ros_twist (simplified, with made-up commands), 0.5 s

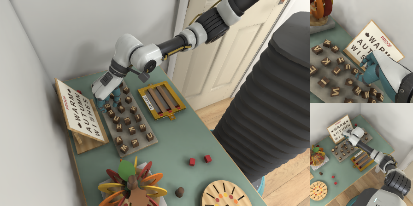R 494 -454 63, 0 0 -100, 99 -14 0, 15, tips 15 26 125, 15 67 126, 6 44 74, -10 40 66, -22 39 59. Base. Camera 707 -90 597, -50 -38 -78, -68 73 8

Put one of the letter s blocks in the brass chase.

twist: {linear: {x: 0.000, y: 0.000, z: -0.020}, angular: {x: 0.00, y: 0.00, z: 0.00}}
gripper: {position: 0.012}
thumb: {thumb_x: 0.000, thumb_y: 0.004, thumb_z: 0.000}
index: {index_x: -0.002, index_y: -0.005, index_z: 0.000}
middle: {middle_x: 0.000, middle_y: 0.000, middle_z: 0.000}
ring: {ring_x: 0.000, ring_y: 0.000, ring_z: 0.000}
little: {little_x: 0.000, little_y: 0.000, little_z: 0.000}
cmd_vel: {linear: {x: 0.000, y: 0.000}, angular: {z: 0.000}}
